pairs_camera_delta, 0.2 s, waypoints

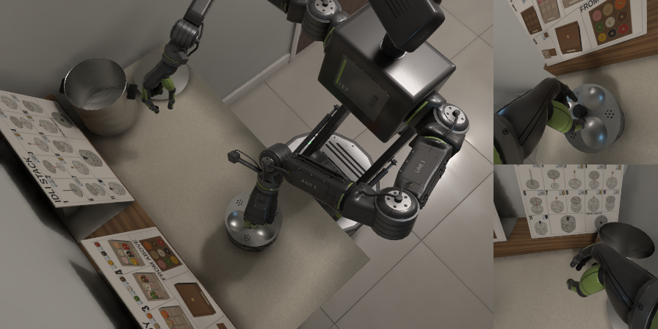R -246 -170 1312, 11 80 59, -98 20 -8, 25, tips 15 27 124, 23 66 125, 6 67 125, -10 40 66, -21 39 59. L 18 138 1221, -2 32 95, 32 -89 31, 24, tips 15 -20 124, 15 -73 125, 6 -43 74, -10 -40 66, -21 -39 60. Base. Camera 1349, 2 -37 -93

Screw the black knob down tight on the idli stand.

R: position x=+0 y=+0 z=+0 grip=+1 index index_x=+0 index_y=+0 index_z=+0 ring ring_x=+0 ring_y=+0 ring_z=-1 little little_x=+0 little_y=+0 little_z=-1 | L: position x=+2 y=+0 z=+1 rotation rx=+0.6 ry=-10.0 rz=-27.8 grip=+1 thumb thumb_x=+0 thumb_y=+1 thumb_z=+0 index index_x=+0 index_y=+0 index_z=+0 middle middle_x=+0 middle_y=-1 middle_z=+0 ring ring_x=+0 ring_y=+0 ring_z=+0 little little_x=+0 little_y=+0 little_z=+0 | base forward=+0 left=+0 turn_left=+0.0
